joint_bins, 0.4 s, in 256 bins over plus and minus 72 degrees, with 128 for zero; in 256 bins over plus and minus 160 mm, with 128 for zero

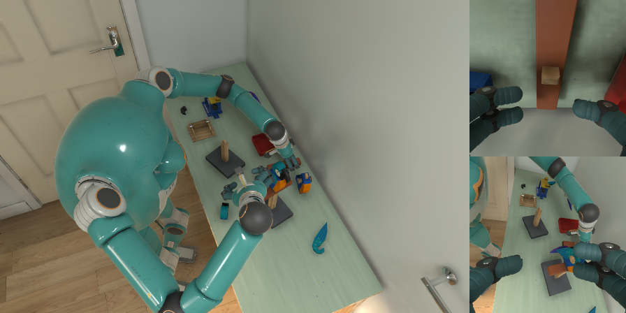R joints 69 53 -16 107 120 -88 33, 397 -74 397, -21 79 -58, 84 45 30, 49, tips 0 -34 131, 12 33 132, -12 33 132. L joints 50 49 -41 98 -142 87 162, 543 279 39, 34 18 -92, -44 90 1, 48, tips 0 33 130, 12 -32 131, -12 -32 130. Torso joints 458. Base. Camera 465 -626 1249, -10 59 -80, 99 16 -1

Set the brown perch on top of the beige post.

128 128 128 128 128 128 128 101 128 128 128 128 128 128 128 128 128 128 127 127 125 126 125 127 93 128 126 128 128 130 128 128 129 128 128 128 128 128
